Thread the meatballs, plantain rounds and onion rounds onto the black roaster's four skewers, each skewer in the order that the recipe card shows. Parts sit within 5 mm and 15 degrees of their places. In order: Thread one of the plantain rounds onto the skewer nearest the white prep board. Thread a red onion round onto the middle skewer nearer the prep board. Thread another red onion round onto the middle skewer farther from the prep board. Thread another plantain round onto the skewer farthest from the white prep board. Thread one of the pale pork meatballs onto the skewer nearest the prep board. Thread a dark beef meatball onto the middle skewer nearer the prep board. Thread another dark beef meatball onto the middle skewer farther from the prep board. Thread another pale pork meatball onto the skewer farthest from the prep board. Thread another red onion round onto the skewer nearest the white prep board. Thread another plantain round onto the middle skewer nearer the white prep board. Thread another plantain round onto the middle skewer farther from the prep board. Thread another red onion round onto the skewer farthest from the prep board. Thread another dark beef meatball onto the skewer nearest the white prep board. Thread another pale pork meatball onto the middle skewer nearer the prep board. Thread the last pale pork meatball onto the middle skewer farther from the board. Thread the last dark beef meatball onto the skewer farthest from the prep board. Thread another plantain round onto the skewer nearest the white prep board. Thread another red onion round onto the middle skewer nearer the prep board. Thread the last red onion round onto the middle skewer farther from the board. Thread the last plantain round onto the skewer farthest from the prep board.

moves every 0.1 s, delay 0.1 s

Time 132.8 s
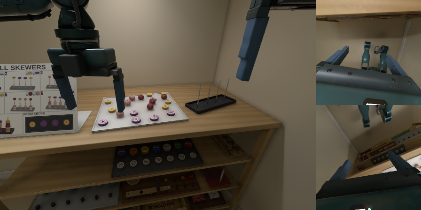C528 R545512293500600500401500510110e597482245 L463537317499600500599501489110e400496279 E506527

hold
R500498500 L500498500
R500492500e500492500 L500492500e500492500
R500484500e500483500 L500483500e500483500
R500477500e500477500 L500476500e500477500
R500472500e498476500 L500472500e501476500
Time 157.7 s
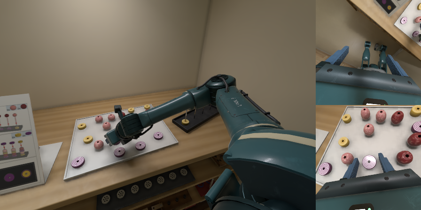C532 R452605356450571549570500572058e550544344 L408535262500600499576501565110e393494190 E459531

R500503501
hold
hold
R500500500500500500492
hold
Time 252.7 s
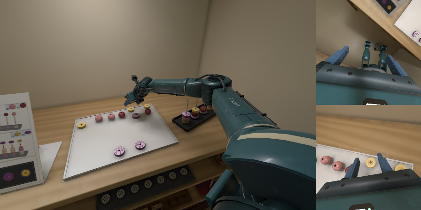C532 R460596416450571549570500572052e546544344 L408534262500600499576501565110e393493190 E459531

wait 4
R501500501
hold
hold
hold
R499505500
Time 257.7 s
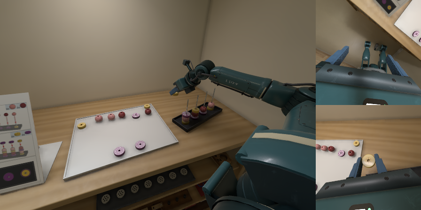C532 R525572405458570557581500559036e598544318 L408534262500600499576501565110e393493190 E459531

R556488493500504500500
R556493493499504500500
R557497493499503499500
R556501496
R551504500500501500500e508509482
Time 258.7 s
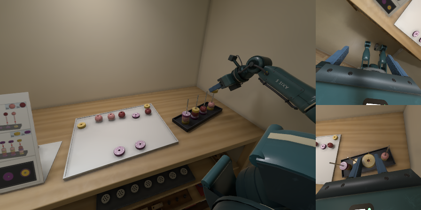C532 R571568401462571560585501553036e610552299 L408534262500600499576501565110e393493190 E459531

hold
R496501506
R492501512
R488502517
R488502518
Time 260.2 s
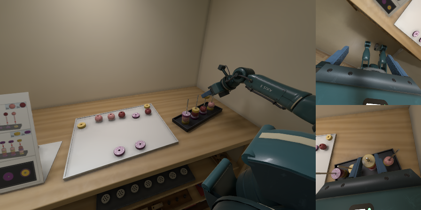C532 R566582409462571560585500553036e607549305 L408534262500600499576501565110e393493190 E459531

R500528499
R501523499
R501516500
R500511500
R499506500
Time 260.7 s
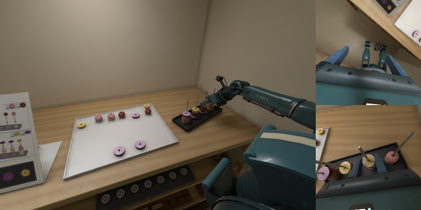C532 R566594409462571560585500553036e607550304 L408534262500600499576501565110e393493190 E459531

R500503500500500500511
R500501500
hold
hold
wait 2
R502495496
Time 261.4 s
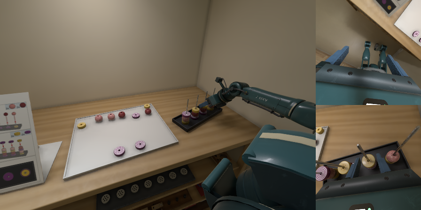C532 R566595409462571560585500553047e607550304 L408534262500600499576501565110e393493190 E459531

R503489489
R501481478
R495475468500500500511
R484474462500499500500e511506472
R474476460e508506477
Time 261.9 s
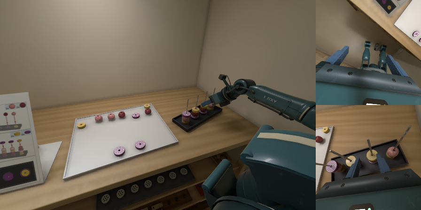C532 R566588401463571560585500553047e611551297 L408534262500600499576501565110e393493190 E459531

R466480461500498500500e505503484
R462484461500497500500e503500489
R458487465499496500500e501500497
R454490469499495501500
R450493476500494501500
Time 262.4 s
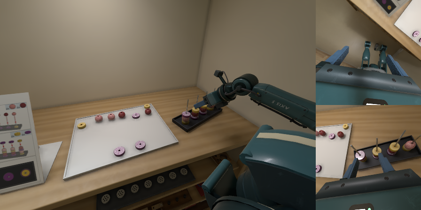C532 R549578381461571559583499556058e613553289 L408534262500600499576501565110e393493190 E459531

R446497482500494500500
R446501493500494500500
R446504502499494500500
R447506510499494500500
R447508516500494500500
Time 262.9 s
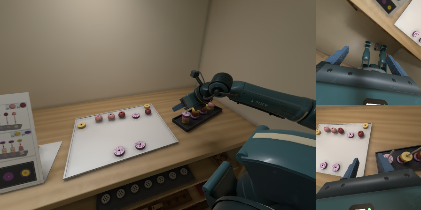C532 R522577375455571555577500563058e608548303 L408534262500600499576501565110e393493190 E459531

R450510520500495500500
R452512523500496500500
R454514525500497500500
R454516526501497500500
R455518525e458494530
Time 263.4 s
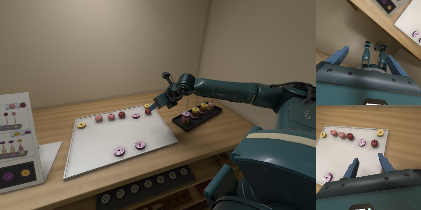C532 R496583386451571550572500570058e590543326 L408534262500600499576501565110e393493190 E459531

R456520525501498500500e457495526
R459521525e457499523
R463520523e460502518
R473513517
R483508512
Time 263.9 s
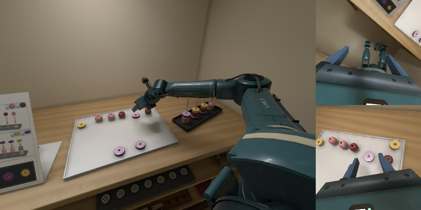C532 R473593398450571549569500572058e568541339 L408534262500600499576501565110e393493190 E459531

R493503507
hold
hold
hold
hold
R500505501
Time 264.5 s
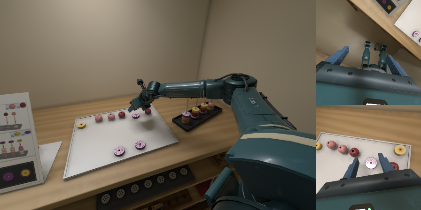C532 R469595401449571549570500572058e563542341 L408534262500600499576501565110e393493190 E459531

R500511502
R500519502
R500524501
R501522500
R501515501
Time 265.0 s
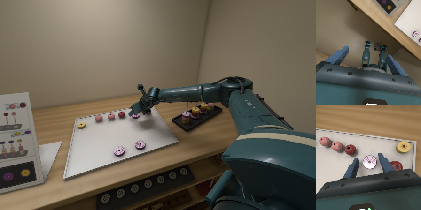C532 R469604402450571549570500572058e561545342 L408534262500600499576501565110e393493190 E459531

R500507501
R500504500
hold
hold
R500500500500500500492
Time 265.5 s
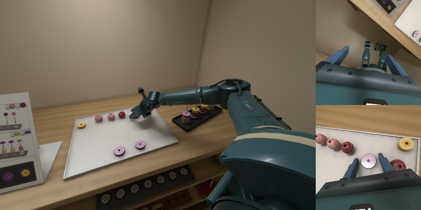C532 R469607402450571549570500572058e561546342 L408534262500600499576501565110e393493190 E459531

hold
hold
R500500500500500500492
hold
R500500500500500500492
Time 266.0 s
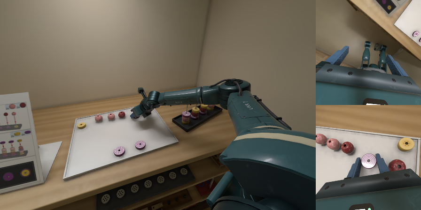C532 R469607402450571549570500572043e561546342 L408534262500600499576501565110e393493190 E459531

hold
R500500500500500500492
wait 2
R501493500
R504486500
R514476501
R526470502
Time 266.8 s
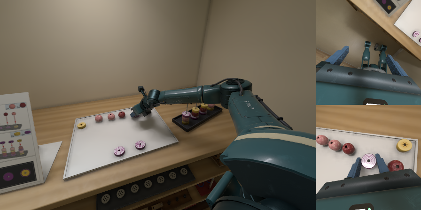C532 R469604402450571549570500572042e562545341 L408534262500600499576501565110e393493190 E459531

R537469503500501501500
R544473504500502501500
R548477504500503500500
R550478504500504500500
R550478504500504500500
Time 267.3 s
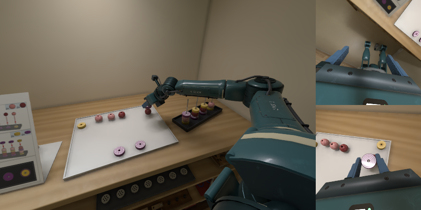C532 R489590403450570551571500570042e578542334 L408534262500600499576501565110e393493190 E459531

R550479504499505500500
R550480505499506500500
R551481505500507500500
R552482505500507500500
R552482505500507500500
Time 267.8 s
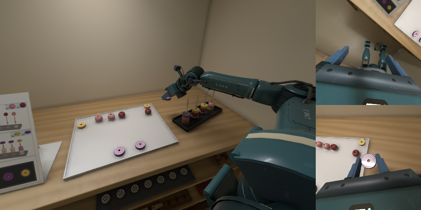C532 R515579405455571555578500563042e594543323 L408534262500600499576501565110e393493190 E459531

R551483505500506499500
R552484504500506499500e516508480 Le500500501
R552486504500506500500e514510481
R553487504500506500500
R554490504500506500500
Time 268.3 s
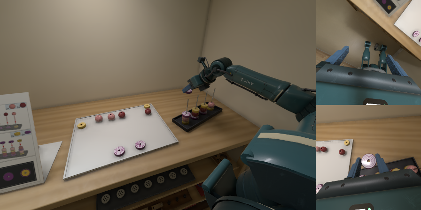C532 R542570407462570560584500554042e603546312 L408534262500600499576501565110e393493190 E459531

R553492504500505500500
R554496504500504500500
R554500504
R552503506e503506494
R547504508500501499500
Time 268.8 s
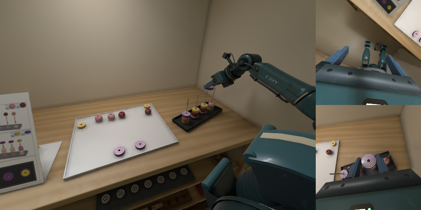C532 R570567408466570562588500547042e608549304 L408534262500600499576501565110e393493190 E459531

R533503509
R520502508
R509501505
R503500502
hold
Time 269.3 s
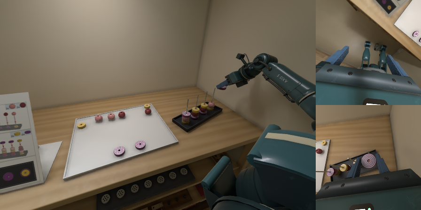C532 R586568412467571562588500547042e607549305 L408534262500600499576501565110e393493190 E459531

hold
R496501507
R492501513
R489502518
R489503519
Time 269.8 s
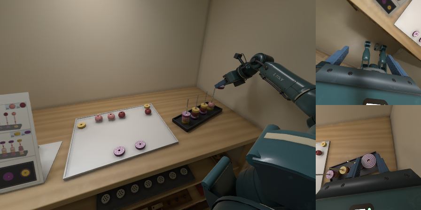C532 R584568415467571562588500547042e606548307 L408534262500600499576501565110e393493190 E459531

R492504515
R496505508
R499507502
R500510500
R500516499
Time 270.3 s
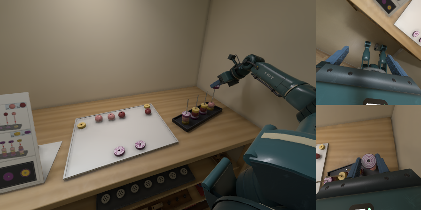C532 R581571420467571563588500547042e603546312 L408534262500600499576501565110e393493190 E459531

R500522500
R500530500
R500535500
R501534499
R501530499e499505501
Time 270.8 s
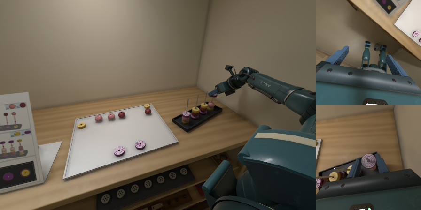C532 R581585420467571563588500547042e603546311 L408534262500600499576501565110e393493190 E459531

R501522499
R500514500
R500509499
R499504500500500500511
R500502500
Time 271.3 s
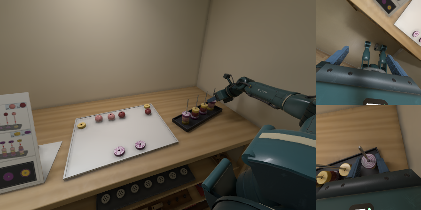C532 R581594420467570563588500547042e603548311 L408534262500600499576501565110e393493190 E459531

hold
hold
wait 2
R501495495
R502490488
R499485475
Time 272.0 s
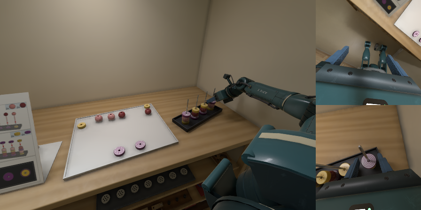C532 R581594420467571563588500547053e604548311 L408534262500600499576501565110e393493190 E459531

R493482464
R482485457500499501500
R472491455499498501500e514506467
R463496456499497501500
R459497460500496501500
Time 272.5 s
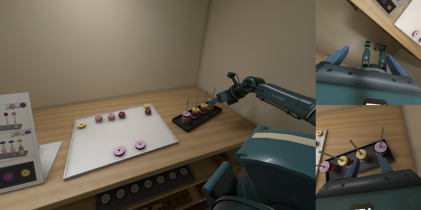C532 R575587402467571562588500547053e612550295 L408534262500600499576501565110e393493190 E459531

R456499462500495500500
R454500464499494500500e503501490
R452501467499493501500
R451502470499493501500
R448503474500493500500
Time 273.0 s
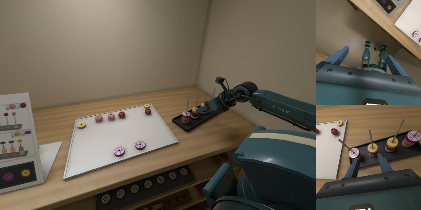C532 R553586383461571559584500554053e614550287 L408534262500600499576501565110e393493190 E459531

R446503481500492500500e493499522
R445505492500492500500
R446505505500492500500
R449507516499493500500
R453507526499494500500
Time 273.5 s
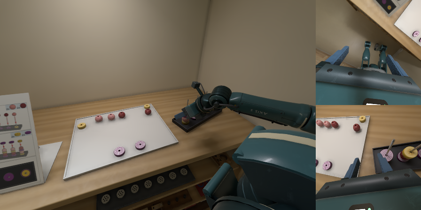C532 R525589377454571554576499565053e609548301 L408534262500600499576501565110e393493190 E459531

R457507533500496500500
R459506536501496500500
R460506537
R460506538500498500500
R462507538
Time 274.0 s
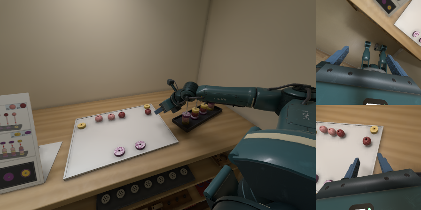C532 R502592393450571550570500571053e591544325 L408534262500600499576501565110e393493190 E459531

R466507535
R475505527
R485504518
R494502509
R499501503501500500500
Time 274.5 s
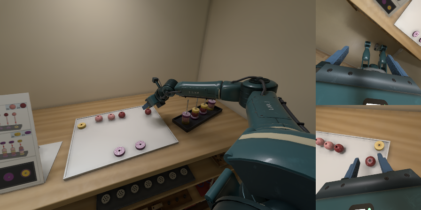C532 R486596408449571548570501572053e573543337 L408534262500600499576501565110e393493190 E459531

hold
R501500500
hold
R500504500e499497500 Le501500500
R500510500
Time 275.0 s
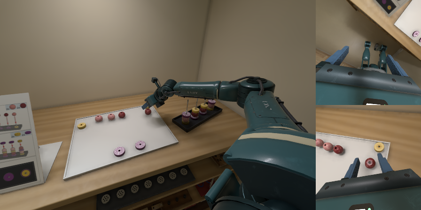C532 R486596408449571549570500572053e573543337 L408534262500600499576501565110e393493190 E459531

R500517500
R501523500
R500520500
R500513500
R500507500
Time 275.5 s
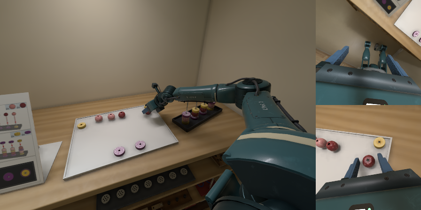C532 R486604408449571549570500572053e571544338 L408534262500600499576501565110e393493190 E459531

R500504500
hold
hold
R500500500500500500495
hold
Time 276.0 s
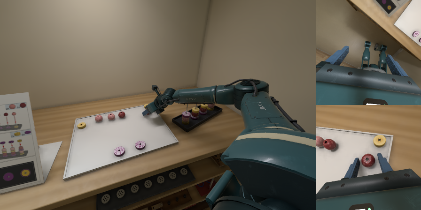C532 R486606409449571549570500572053e571545338 L408534262500600499576501565110e393493190 E459531

R500500500500500500495
hold
R500500500500500500495
hold
R500500500500500500495
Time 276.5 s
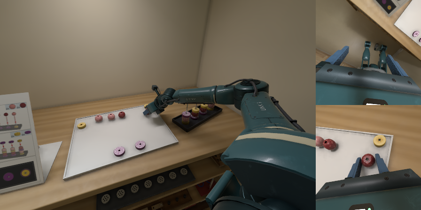C532 R486606409449571549570500572040e571545338 L408534262500600499576501565110e393493190 E459531

hold
R500500500500500500495
hold
R500500500500500500495
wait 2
R501493499500500500505
R502486499
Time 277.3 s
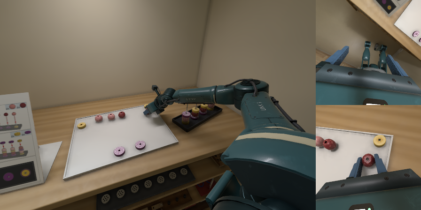C532 R486606409449571549570500572035e571545338 L408534262500600499576501565110e393493190 E459531

R508473496
R515466493
R525462488500501501500
R532464485
R536466483500502500500
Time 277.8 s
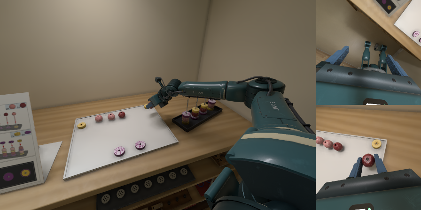C532 R492593405449571550570500571035e579542334 L408534262500600499576501565110e394493190 E459531

R537467482500503500500
R538470481500504500500
R539472481499504500500
R540473481499503500500
R540473481500503500500e523511470
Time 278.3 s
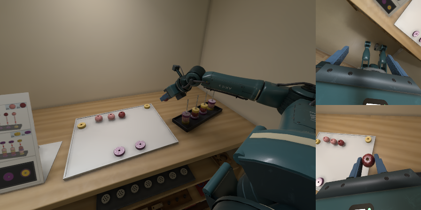C532 R511576396452570553574500567035e596543320 L408534262500600499576501565110e393493190 E459531

R541478479500503500500e522513470
R542485478e520515468
R543495479499501499500e520515465
R540503481e517515465
R529506486500501500500
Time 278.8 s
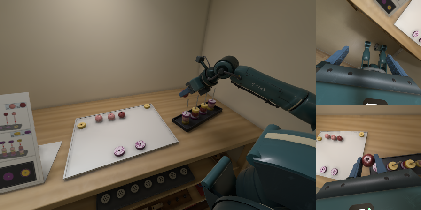C532 R533566385454570554576500565035e608550303 L408534262500600499576501565110e394493190 E459531

R518503491
R509501496
hold
hold
hold
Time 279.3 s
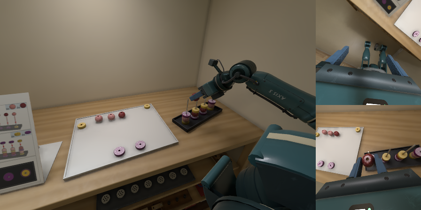C532 R542568380455570555577500564035e611554295 L408534262500600499576501565110e393493190 E459531

R496501505
R491502511
R487502516
R487502517
R491504512
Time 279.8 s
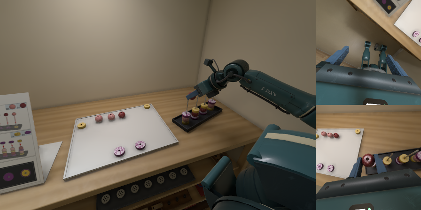C532 R538569385455570555577500564035e610552299 L408534262500600499576501565110e393493190 E459531

R495505506
R499507502500500500500
R500510501
R500515500
R500519500
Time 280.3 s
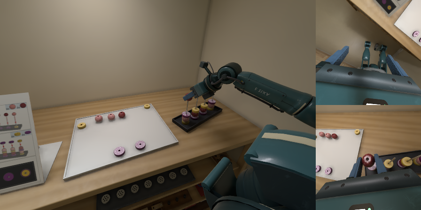C532 R536572388455571554577500564035e609550302 L408534262500600499576501565110e393493190 E459531

R500526499e501504497
R500531499
R500530499
R500525499
R500518500
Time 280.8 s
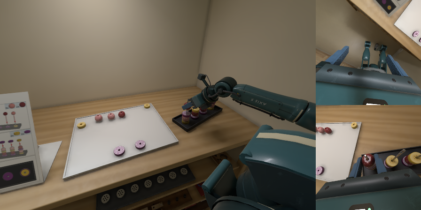C532 R536585387455571554577500564035e609550300 L408533262500600499576501565110e394493190 E459531

R500513500
R500507500
R500504500500500500512
hold
hold
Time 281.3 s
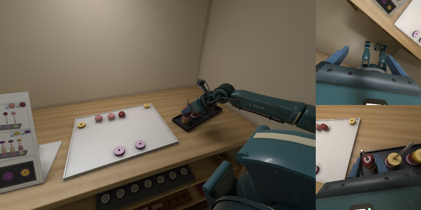C532 R536591387455571554577500564043e609550300 L408533262500600499576501565110e394493190 E459531

hold
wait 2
R503495496
R505488490
R504477481e506507484
R498469473500500500505e506508483
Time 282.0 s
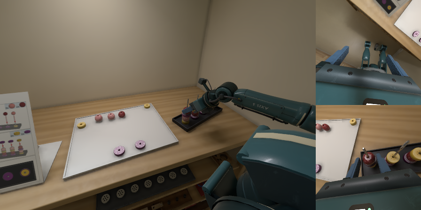C532 R538588385455571554577500564047e610550298 L408533262500600499576501565110e394493190 E459531

R486465471500499500500e502504493
R472467473499498500500
R459473483499497500500
R451479493500496500500
R447486502500495500500
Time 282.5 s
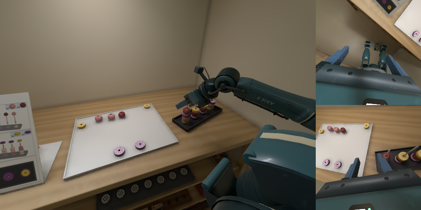C532 R525572373453571553575500566052e610551298 L408534262500600499576501565110e393493190 E459531

R445490506500495500500
R445494509500495500500
R446498509500495500500
R446501510500495500500
R445504510500495500500
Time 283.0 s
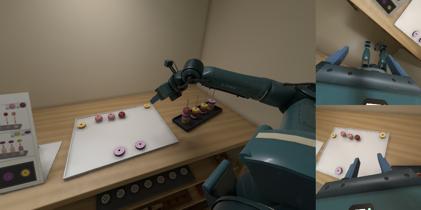C532 R496568377449571548569500573052e595543321 L408534262500600499576501565110e393493190 E459531

R446506510501495501500e460487529
R446508509501494501500
R447509510501495500500
R447512510500495500500
R447514510500496500500
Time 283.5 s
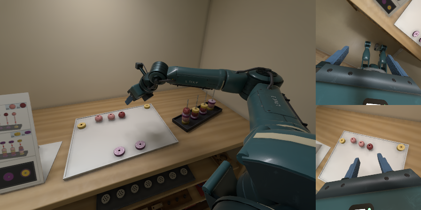C532 R468573382445571544562500579052e573537337 L408534262500600499576501565110e393493190 E459531

R449517510500496500500
R450520510501497501500
R451523511501497501500e452505508
R453526511
R454527511501499500500
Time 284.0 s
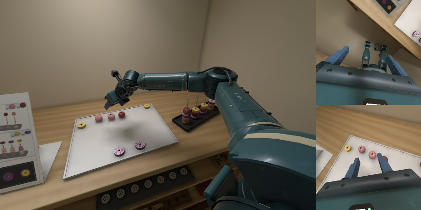C532 R441583387442571540557500582052e548538344 L408534262500600499576501565110e393493190 E459531

R456527510
R460524510
R470517508
R481510506
R492504504
